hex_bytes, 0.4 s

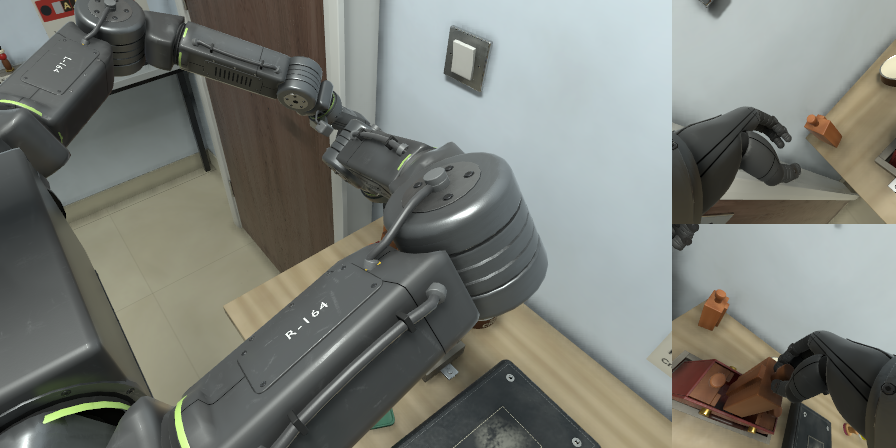R 94 543 527, -1 100 -9, 88 5 47, 9, tips 12 29 104, 20 50 105, 5 51 105, -9 36 47, -19 35 42. L 21 558 741, 0 100 0, -90 0 -44, 30, tips 12 -18 104, 20 -61 105, 5 -61 105, -8 -34 56, -18 -32 50. Base. Camera 1550, -2 71 70, 100 3 0

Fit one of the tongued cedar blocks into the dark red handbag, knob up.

7ED74783170283481CFFF800800800800800800800800800800800800800800800800800800800800800A0D800800800800800800800800800800800800800800800800800800
